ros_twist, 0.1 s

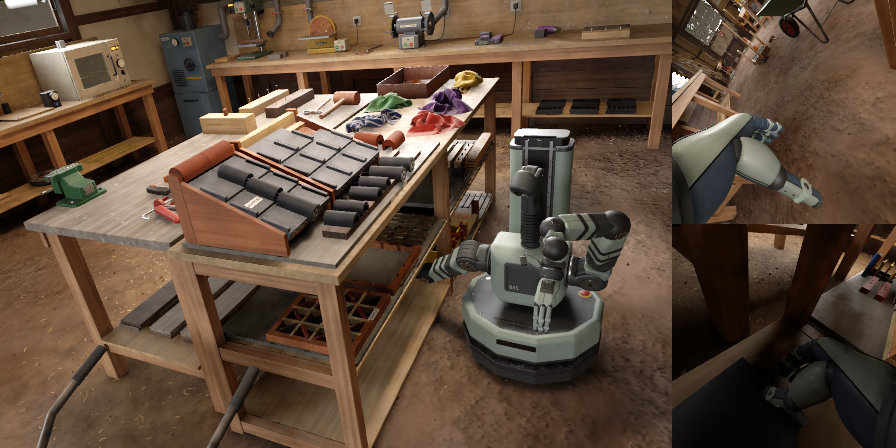R -49 -842 133, 32 -43 -85, -93 -33 -19, 24, tips 13 21 104, 17 57 105, 3 58 105, -11 58 102. L 517 119 550, 0 0 -100, -100 0 0, 81, tips 13 10 103, 18 -89 104, 3 -89 105, -11 -90 102. Base. Camera 1775 305 1516, -75 -49 -44, -49 86 -14

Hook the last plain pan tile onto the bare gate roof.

right_twist: {linear: {x: 0.000, y: 0.000, z: 0.000}, angular: {x: 0.00, y: 0.00, z: 0.00}}
right_gripper: {position: 0.024}
right_thumb: {thumb_x: 0.000, thumb_y: 0.000, thumb_z: 0.000}
right_index: {index_x: 0.000, index_y: 0.000, index_z: 0.000}
right_middle: {middle_x: 0.000, middle_y: 0.000, middle_z: 0.000}
right_ring: {ring_x: 0.000, ring_y: 0.000, ring_z: 0.000}
left_twist: {linear: {x: 0.000, y: 0.000, z: 0.000}, angular: {x: 0.00, y: 0.00, z: 0.00}}
left_gripper: {position: 0.081}
left_thumb: {thumb_x: 0.000, thumb_y: 0.000, thumb_z: 0.000}
left_index: {index_x: 0.000, index_y: 0.000, index_z: 0.000}
left_middle: {middle_x: 0.000, middle_y: 0.000, middle_z: 0.000}
left_ring: {ring_x: 0.000, ring_y: 0.000, ring_z: 0.000}
cmd_vel: {linear: {x: -0.050, y: -0.020}, angular: {z: 0.06}}
